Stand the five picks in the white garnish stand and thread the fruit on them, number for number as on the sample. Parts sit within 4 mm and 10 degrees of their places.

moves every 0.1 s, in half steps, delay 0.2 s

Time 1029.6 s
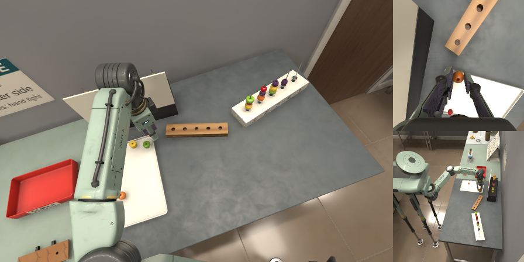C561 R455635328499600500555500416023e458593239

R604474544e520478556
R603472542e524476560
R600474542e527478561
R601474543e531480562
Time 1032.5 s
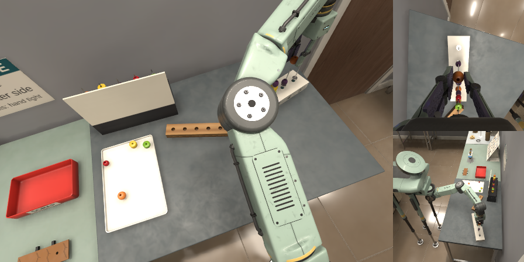C561 R569614374500600500555500416023e517577304

R500554500e484520503
R500550500e486518502
R500544500e488518502
R500536500e491516502
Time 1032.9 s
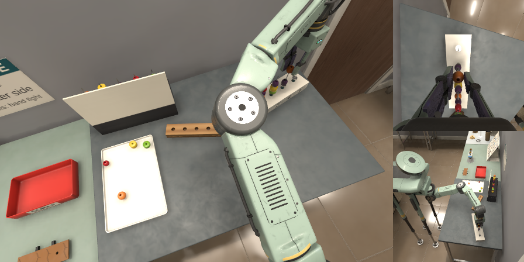C561 R569624374500600500555500416023e514581305

R500524500
R500512500
hold
hold
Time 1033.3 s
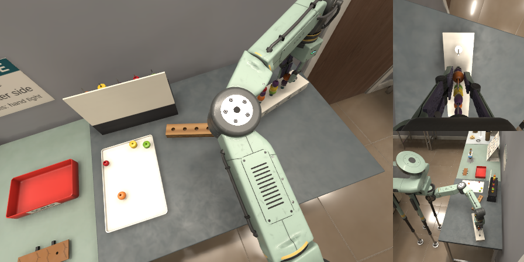C561 R569631374500600500555500416023e512584305

R500500500500500500511
hold
hold
hold
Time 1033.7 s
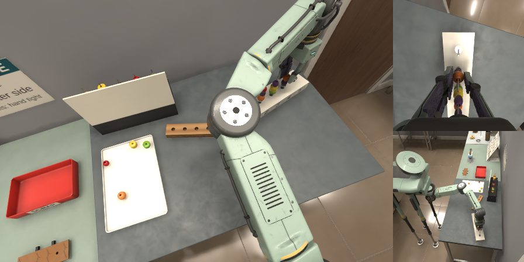C561 R569632374500600500555500416023e512585305

hold
hold
R500492500
R500476500
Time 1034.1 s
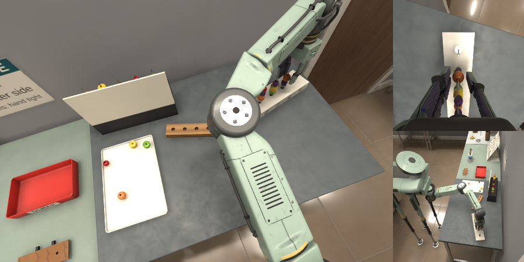C561 R569632374500600500555500416034e512585305

R496450498
R486422496500502500500e509464490
R466416487e493458480
R440432477500502500500e466466471
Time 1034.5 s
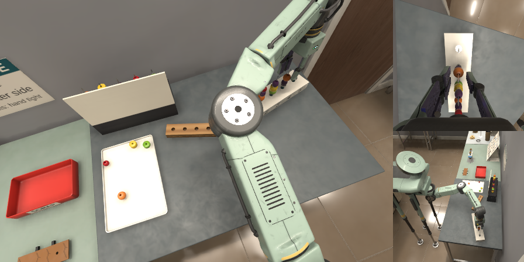C561 R568625374500600500555500416034e513583305

R415462470498502501500e440480462
R401488465498504501500e423494455
R396508462e418502449
R397512464499504498500e421508446
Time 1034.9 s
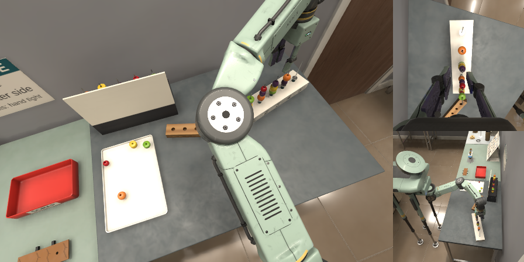C561 R554612369500600500553501415034e507576299

R393512462e424510443
R396512462500504500500e430512444
R398512462498504501500e437512443
R397512464e444512442
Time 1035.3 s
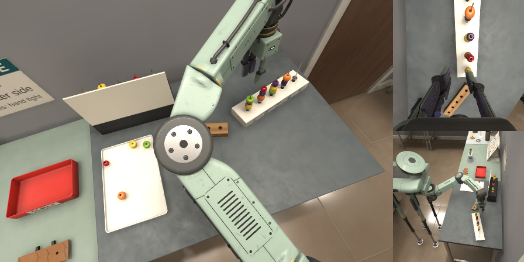C561 R532615361500600501551500414034e489577287

R396512462498502501500e447512440
R396512462498504501500e451514442
R393512462500504500500e455514443
R396514462499504498500e460516442
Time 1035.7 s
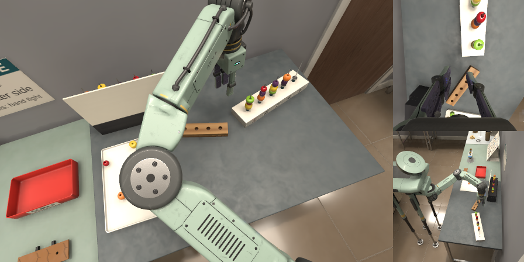C561 R511617353500600501549501413034e477579275

R398512462498504501500e467514444
R397510464498504501500e471514446
R396512462498504501500e472516448
R396512462500504500500e475516451
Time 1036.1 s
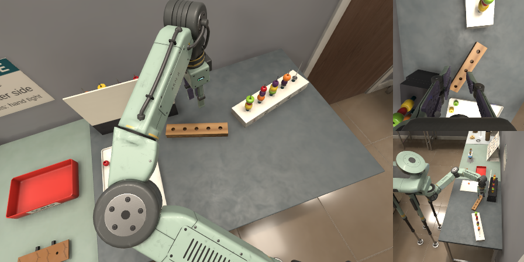C561 R489620345500600500546500411034e468583262

R396512462e479514453
R393512462500502500500e483512457
R397512464498504501500e488508463
R396512462e489510468
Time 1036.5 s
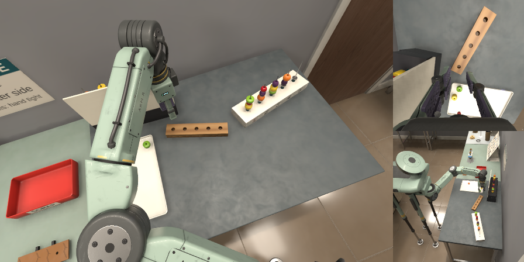C561 R467622337501600500544500410034e463586252

R398514462501502502500e488514471
R396520462501502502500e490514472
R408536467
R428558476498504501500
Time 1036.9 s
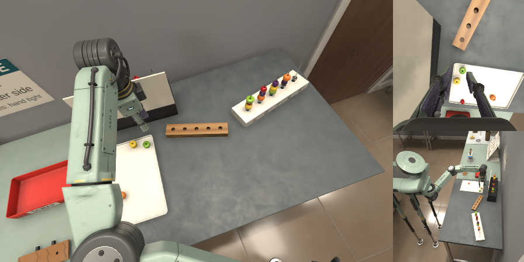C561 R445625330501600500542500409034e460589245

R449568483
R477554491
R495534497
R501514502501500502500
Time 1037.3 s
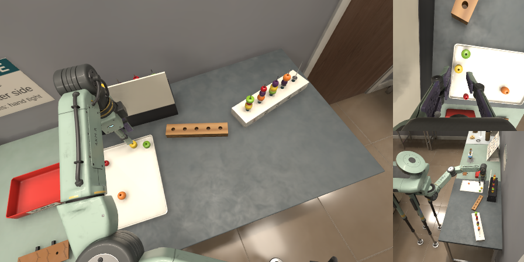C561 R431637325501600500540499409034e458595241

hold
hold
hold
hold
R499510498e501496494
